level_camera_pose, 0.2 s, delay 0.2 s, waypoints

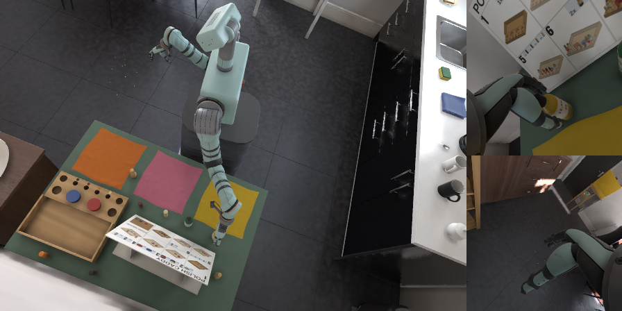R -171 1293 1155, 15 99 -3, -97 16 18, 81, tips 13 -10 103, 18 89 104, 3 90 105. L 181 1343 220, 0 100 0, 20 0 98, 62, tips 13 -2 105, 18 -77 105, 3 -77 105. Base. Camera 2214, 17 89 42, 98 -19 0
R457823539515599497403516518081t500500500i500500500m500500500 L545836305500600500520500598062t500500500i500500500m500500500 B500500500

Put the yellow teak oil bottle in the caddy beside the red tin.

R457823539515599497403515518081 L545837305500600500521500598062m500499500
